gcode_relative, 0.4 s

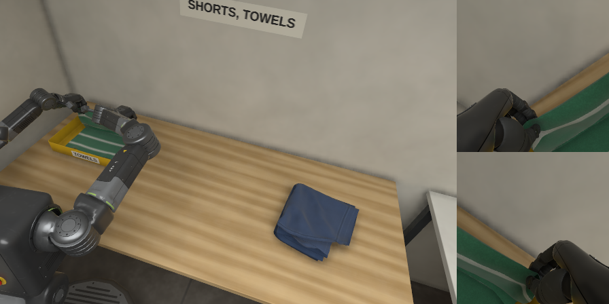R 695 -55 136, 27 0 -96, 95 -15 27, 0, tips 17 49 121, 20 63 127, 3 56 125, -13 50 122, -27 52 109. L 730 170 134, 26 -8 -96, -95 14 -27, 0, tips 17 -48 120, 20 -62 127, 3 -55 124, -13 -50 122, -28 -53 109. Base. Camera -308 -617 1010, 72 5 -69, 14 -99 8

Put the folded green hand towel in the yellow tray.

T1 G91 G1 X-19.5 Y3.3 Z-13.0 A0.3 B1.5 C0.0 S0.0
T2 G91 G1 X-20.2 Y2.7 Z-12.1 A0.3 B1.3 C0.0 S0.0
